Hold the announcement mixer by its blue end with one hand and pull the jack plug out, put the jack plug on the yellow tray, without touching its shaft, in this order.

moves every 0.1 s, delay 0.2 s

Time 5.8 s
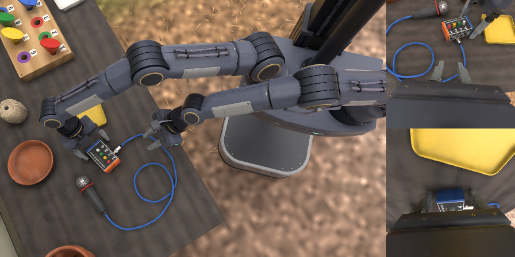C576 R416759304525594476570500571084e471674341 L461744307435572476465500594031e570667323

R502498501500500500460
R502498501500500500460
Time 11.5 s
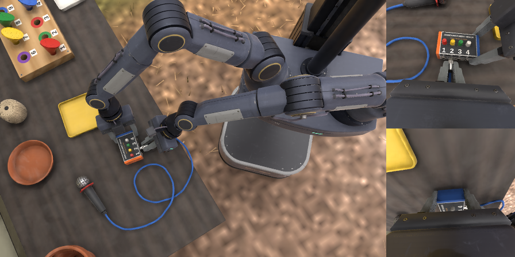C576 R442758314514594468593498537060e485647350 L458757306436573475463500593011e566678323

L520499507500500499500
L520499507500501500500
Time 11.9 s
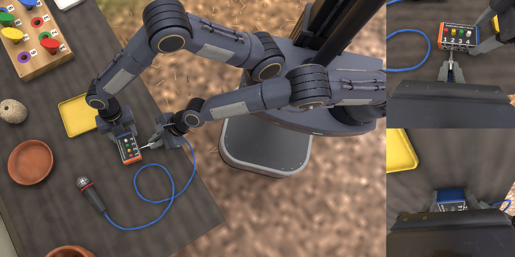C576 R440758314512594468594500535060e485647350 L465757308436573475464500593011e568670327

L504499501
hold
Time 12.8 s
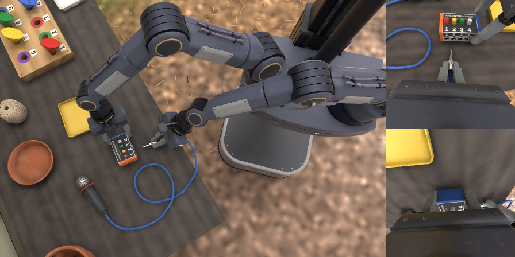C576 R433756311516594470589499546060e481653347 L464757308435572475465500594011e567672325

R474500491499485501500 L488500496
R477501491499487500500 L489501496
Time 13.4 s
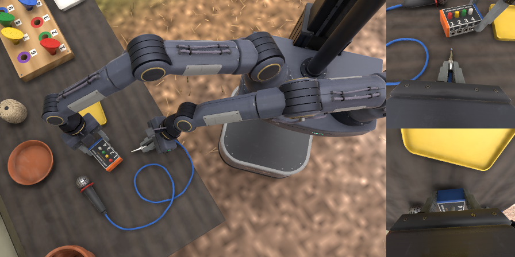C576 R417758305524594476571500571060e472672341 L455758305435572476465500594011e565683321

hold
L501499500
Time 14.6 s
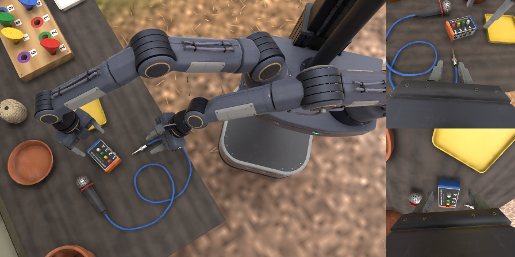C576 R417744307516597482550508586084e478659343 L467742302435571475465500594036e574660320

R521492502501483509460 L538479470e528473478
R523496501501484509500 L537481470e529477477
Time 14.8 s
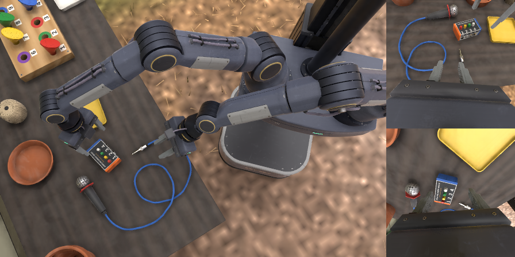C576 R421741307512598485537510592084e482653344 L476736296435572475465500594036e581652317

R525498501501484509462 L537481469e531479476
R525498501501483509500 L536482470e531482476
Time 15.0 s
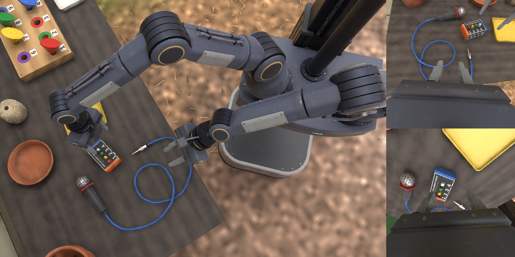C576 R426741307506599487525511596060e486647345 L483732289435572475465500594036e587647312

R525498501501483509500 L533483472e530486477
R525498501501484509500 L528486477e527490479
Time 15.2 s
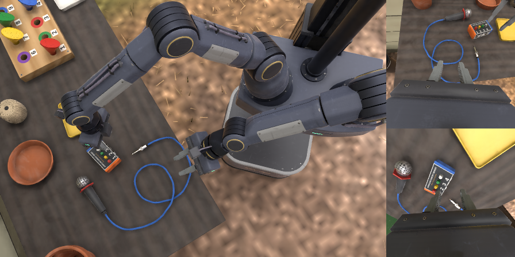C576 R431740307501599488511512599036e491642347 L491728282435572475465500594036e594642307

R525499500501484509500 L522489482e522494483
R525500500501484509500 L513493490e512497490
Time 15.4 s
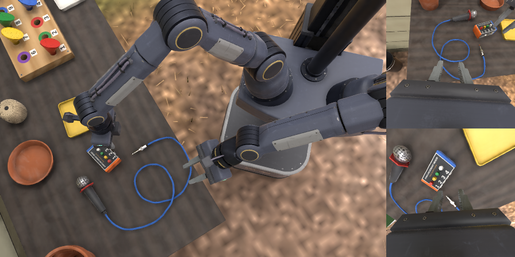C576 R437740307496599488498511599036e495638349 L498725277435572476465500594036e601640303

R524501501501484509500 Le503500496
R524503501501483509500
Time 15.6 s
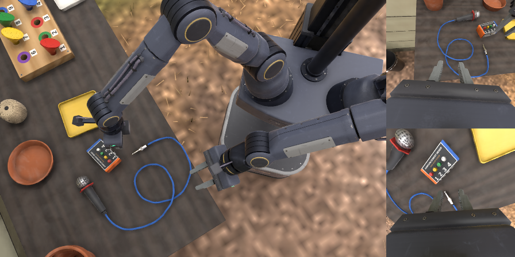C576 R443741307489599488481510598036e499635351 L501723274435572476465500594036e604639300

R524506500501484509500
R523508500501485509500
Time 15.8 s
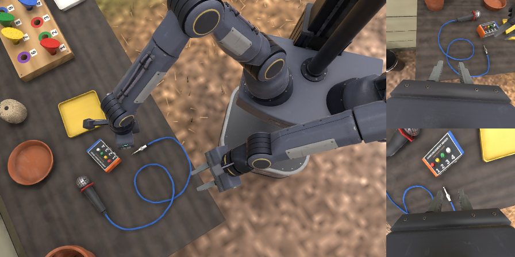C576 R447741307485598487471508595036e502632353 L501724274435572476465500594036e604639300

R521510500501485508500
R519510499501487507500
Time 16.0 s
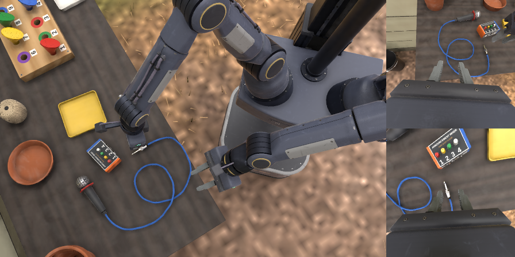C576 R452743307479597486460505592036e504631354 L501724274435572476465500594036e604639300

R515509499500491505500
R509505500500495503500
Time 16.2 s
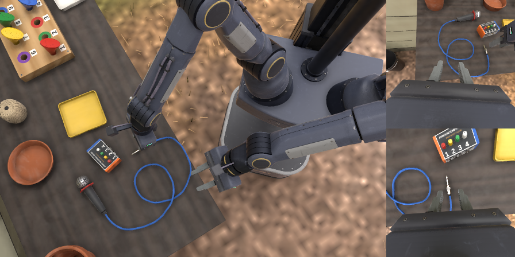C576 R456746307476596484450502587036e506630353 L501724274435572476465500594036e604639300

hold
hold
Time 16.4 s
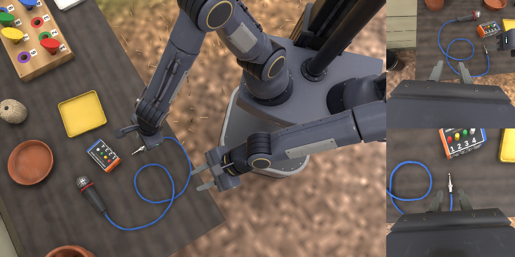C576 R458747306474595483447500585036e506630353 L501724274435572476465500594036e604639300

R499509500
R497519500
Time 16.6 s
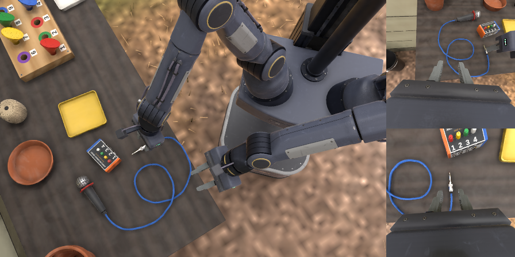C576 R458747306474595483447500584036e506630353 L500724274435572476465500594036e604639300

R497522499
R497520499
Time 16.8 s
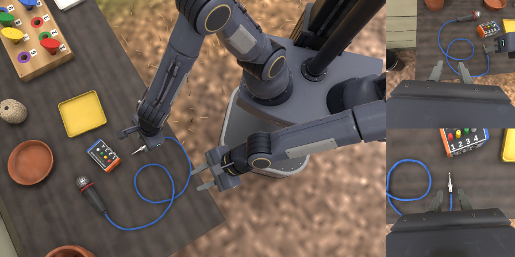C576 R457752306474595483447500584036e503632350 L501724274435572476465500594036e604639300

R498515500
R500510500
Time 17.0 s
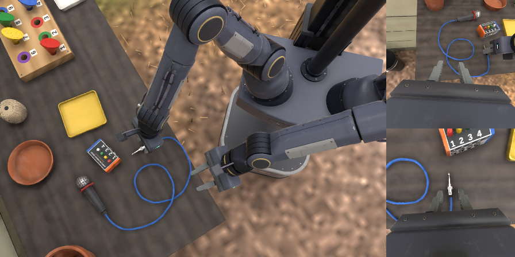C576 R456756306474595483447500585036e501634346 L500724274435572476465500594036e604639300

R501505500500499500500
hold
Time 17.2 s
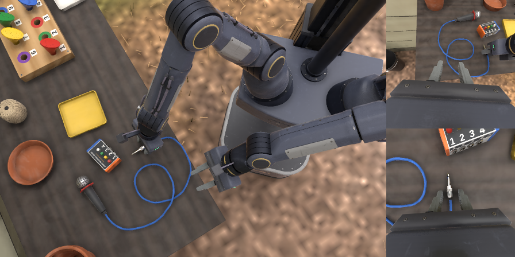C576 R456759306474595483447500585036e499636344 L500724274435572476465500594036e604639300

hold
R501498501500500501464
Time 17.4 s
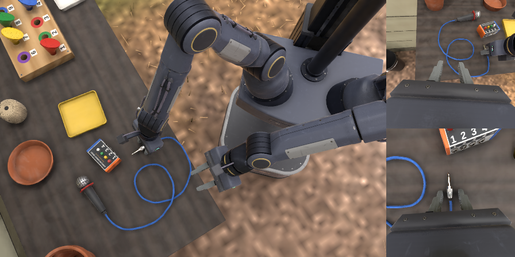C576 R456760306474595483446500584036e499636344 L501724274435572476465500594036e604639300

hold
hold
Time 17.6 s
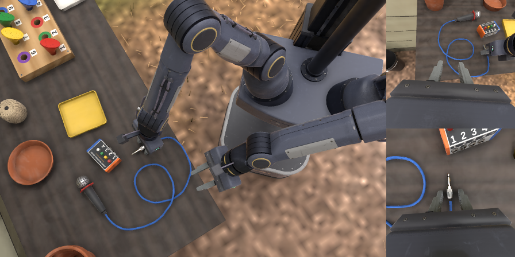C576 R456760306474595483446500584036e499636344 L501724274435572476465500594036e604639300

hold
hold
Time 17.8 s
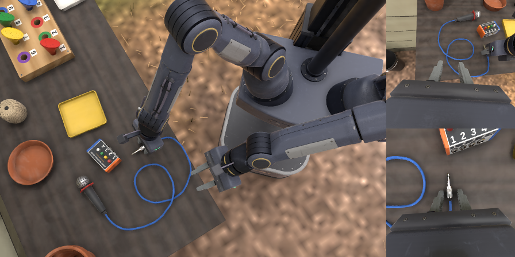C576 R456759306474595483446500584018e499636344 L501724274435572476465500594036e604639300

hold
hold
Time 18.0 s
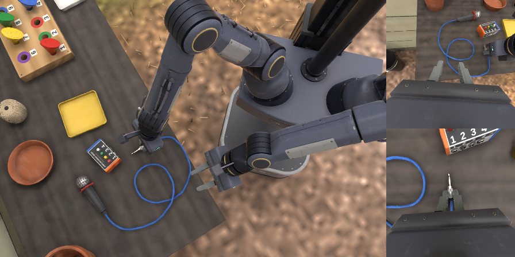C576 R456759306474595483446500584011e499636344 L501724274435572476465500594036e604639300

hold
R496488505500502500500
R489476511500505499500
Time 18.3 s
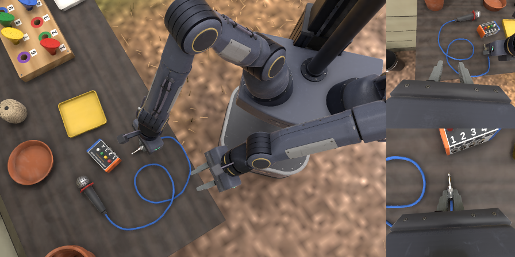C576 R456759306474595483446500584011e499636344 L501724274435572476465500594036e604639300

R481471518500507499500
R473472522500508499500
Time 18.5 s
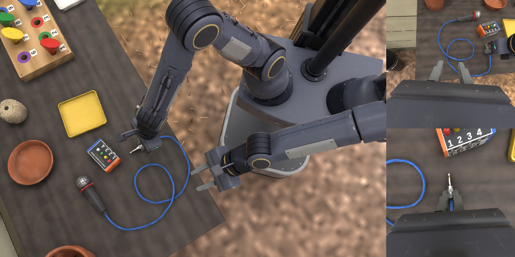C576 R453755308474595484449500586011e501634348 L500724274435572476465500594036e604639300

R466481523500509499500
R461491524500510500500
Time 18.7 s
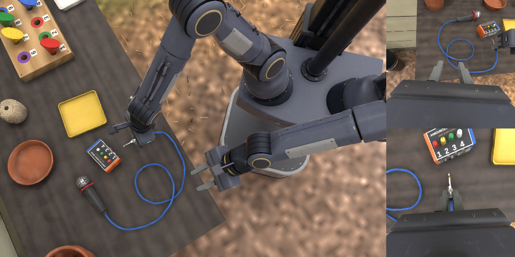C576 R447748313473595486454500589011e502632353 L501724274435572476465500594036e604639300

R458497526501510500500e484511505
R458499526501510500500
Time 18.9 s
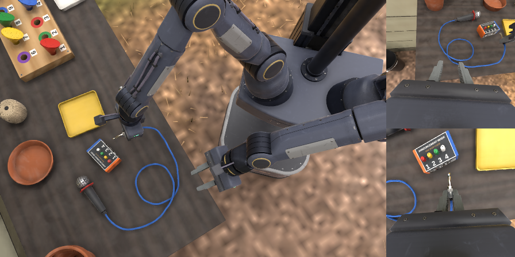C576 R439747318473596488461501592011e500634355 L501724274435572476465500594036e604639300

R457500526500510500500
R457500525500510500500
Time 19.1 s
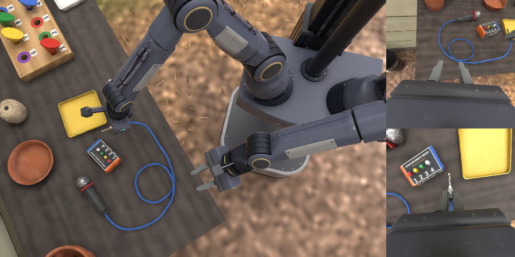C576 R429747323473596491468500595011e496636356 L500724274435572476465500594036e604639300

R458500526500510500500
R459501525500510500500
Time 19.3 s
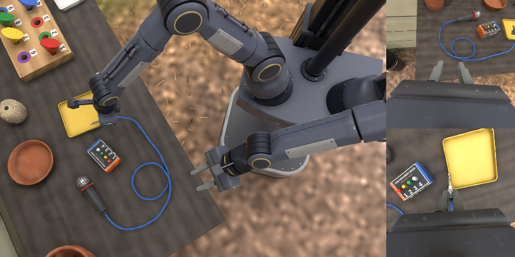C576 R419747329473596493475500597011e491640356 L501724274435572476465500594036e604639300

R465506521500509500500
R474511516501507500500
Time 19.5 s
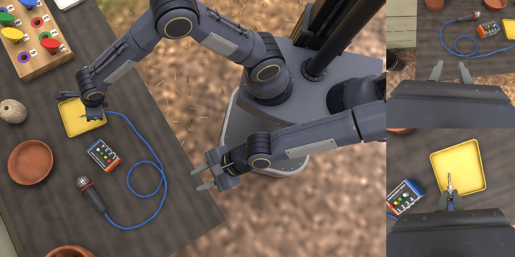C576 R410747334473596495483501599011e487644356 L501724274435572476465500594036e604639300

R489515508501504500500
R501515500500502501500
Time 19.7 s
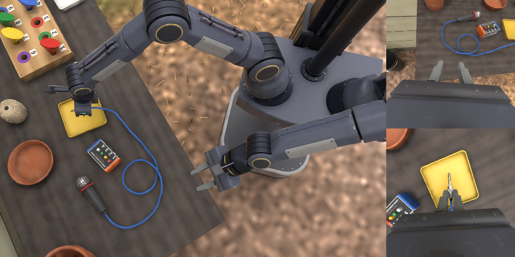C576 R404750338473596497489500599011e483649356 L500724274435572476465500594036e604639300

R504509498
hold
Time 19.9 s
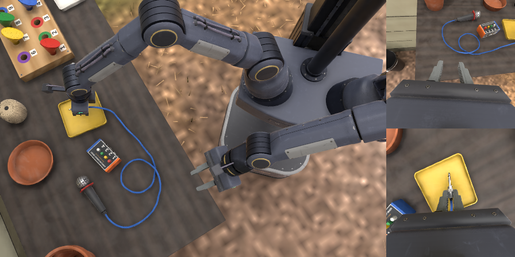C576 R403754338473596498490500600011e481651355 L500724274435572476465500594036e604639300

hold
R502502501
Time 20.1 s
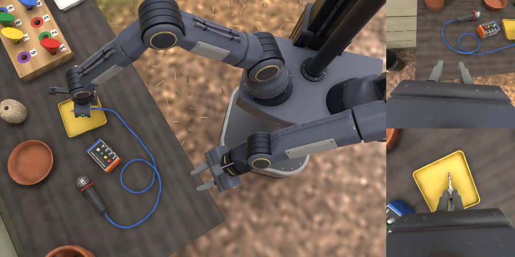C576 R404755337472596497490500600011e481651355 L501724274435572476465500594036e604639300

R501506501
R501507501
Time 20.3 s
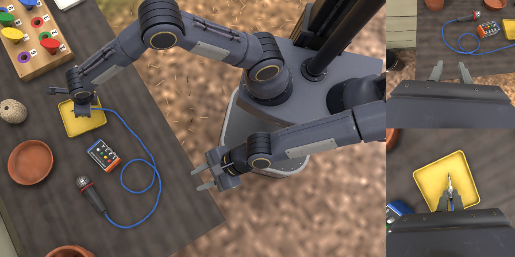C576 R404755338472596497490500600011e481651355 L501724274435572476465500594036e604639300

R501506501
hold
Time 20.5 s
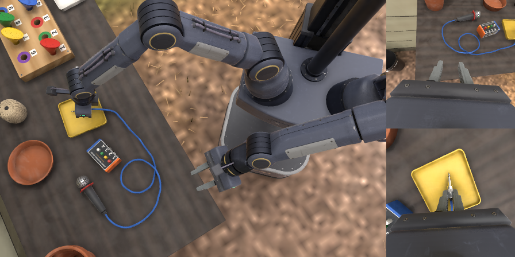C576 R404757338472596497490500600011e480652354 L500724274435572476465500594036e604639300

hold
R501499500
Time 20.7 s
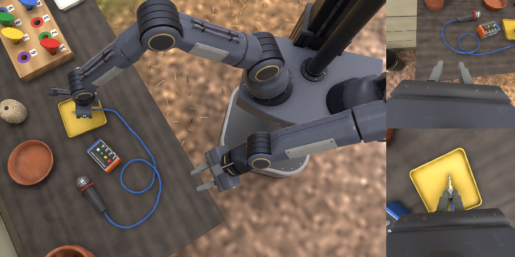C576 R404758338472596497490500600011e480653354 L500724274435572476465500594036e604639300

hold
hold
hold
R501499501500500500531
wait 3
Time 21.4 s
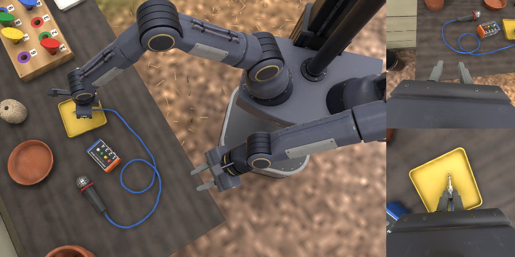C576 R404758338473596498490500600011e480653354 L501724274435572476465500594036e604639300

hold
hold
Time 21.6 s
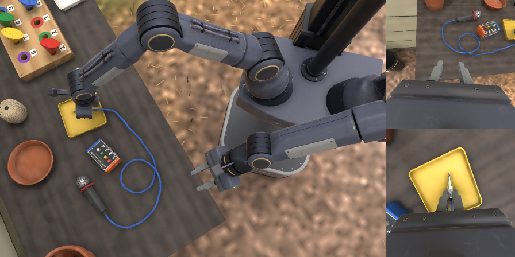C576 R404758338473596498490500600021e480653354 L501724274435572476465500594036e604639300

hold
hold
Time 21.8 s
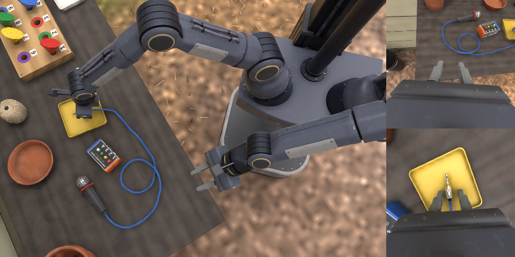C576 R404758338472596498490500600042e480653354 L501724274435572476465500594036e604639300

R502491500
R504478501
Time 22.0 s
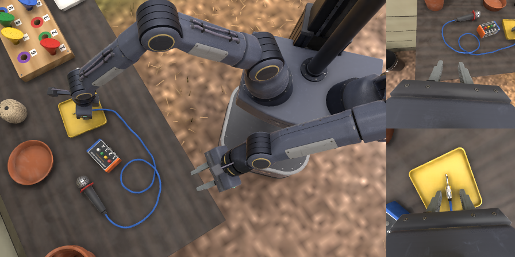C576 R404758338472596498490500600042e480653354 L501724274435572476465500594036e604639300

R505465501
R506457501
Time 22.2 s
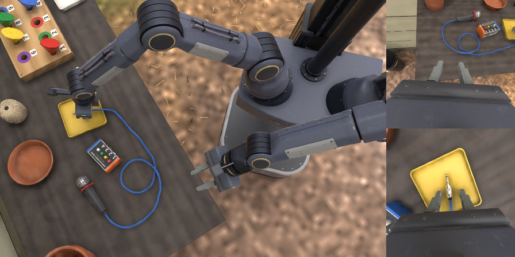C576 R404754338472596497490500600042e482650355 L500724274435572476465500594036e604639300

R506455501
R506454501
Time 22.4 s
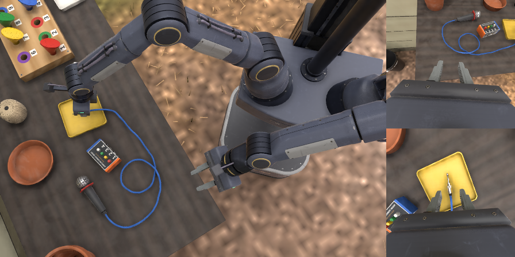C576 R405745338472596497490500600042e486646356 L501724274435572476465500594036e604639300

R505458501
R504466501
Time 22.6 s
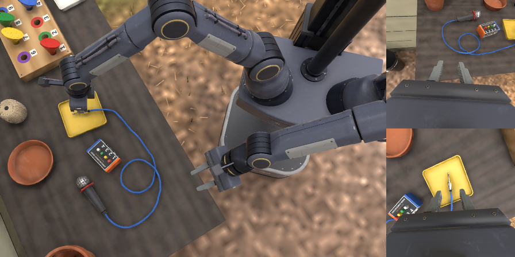C576 R406735338472596497490500600042e490641357 L501724274435572476465500594036e604639300

R503477501
R502489501
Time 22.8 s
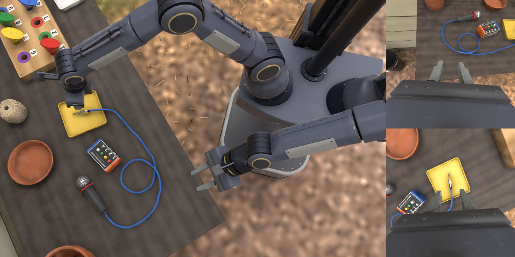C576 R407727338472596498490500600042e493639358 L501724274435572476465500594036e604639300

hold
R501499500
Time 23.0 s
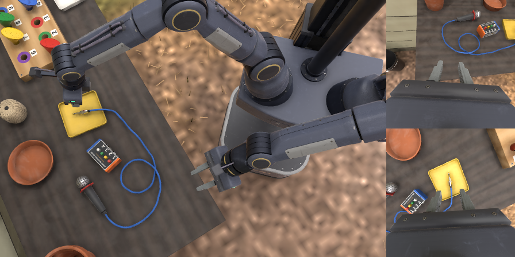C576 R407725338472596498490500600042e494638358 L501724274435572476465500594036e604639300

hold
hold
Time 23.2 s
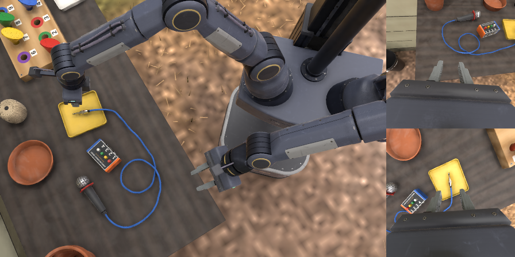C576 R407725338472596498490500600042e494638358 L500724274435572476465500594036e604639300

hold
hold
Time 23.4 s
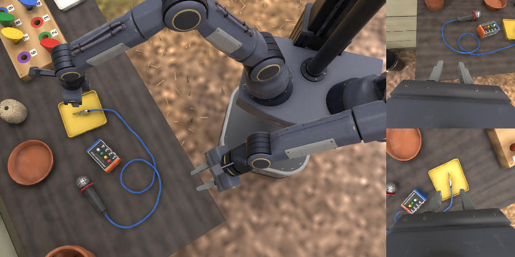C576 R407725338472596498490500600042e494638358 L501724274435572476465500594036e604639300

hold
hold
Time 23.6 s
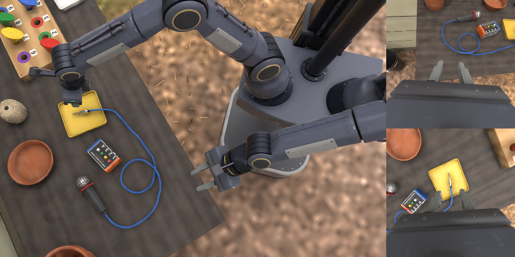C576 R407725338472596498490500600042e494638358 L501724274435572476465500594036e604639300

hold
hold
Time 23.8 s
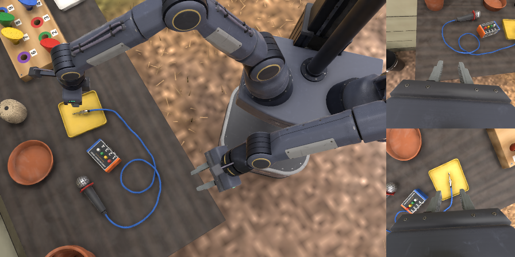C576 R407725338472596498490500600042e494638358 L501724274435572476465500594036e604639300

done
